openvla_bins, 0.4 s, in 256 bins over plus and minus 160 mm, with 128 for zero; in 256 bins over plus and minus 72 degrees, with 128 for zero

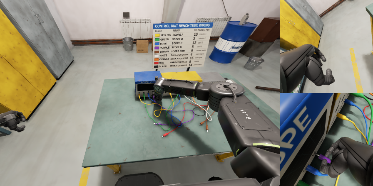R 103 30 762, -57 33 75, 81 33 47, 1, tips 15 28 91, 15 47 93, 5 38 52, -8 37 47, -18 35 43. L -516 142 439, 4 67 74, 57 59 -56, 14, tips 14 -21 91, 14 -58 91, 5 -36 62, -9 -34 56, -18 -33 50. Base. Head -5 46. Camera 603, 0 -69 -72

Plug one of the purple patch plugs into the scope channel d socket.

127 123 132 128 128 128 1 128 130 126 128 126 126 128 127 129 128 128 128 128 128 128 128 128 128 128 128 128 43 128 128 128 128 128 128 128 128 128 128 128 128 128 128 128 128 128 128 128 128
